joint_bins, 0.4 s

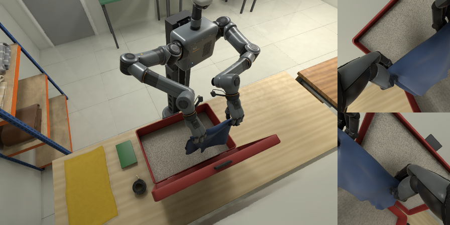R joints 71 110 -72 123 79 -51 46, 553 -405 369, 1 -1 -100, 99 -11 1, 3, tips 18 42 121, 25 62 124, 6 62 125, -13 57 121. L joints 89 10 -65 77 50 -83 70, 591 -213 371, 1 -1 -100, -97 24 -1, 4, tips 18 -41 121, 25 -61 124, 6 -62 124, -13 -57 122. Torso joints 738. Base. Camera 769 -710 1172, -45 29 -85, 60 80 -4

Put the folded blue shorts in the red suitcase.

118 124 122 129 113 139 138 0 128 128 128 128 128 128 128 128 128 128 128 128 119 127 122 127 121 135 130 0 128 128 128 128 128 128 128 128 128 128 128 128 128 128 128 128
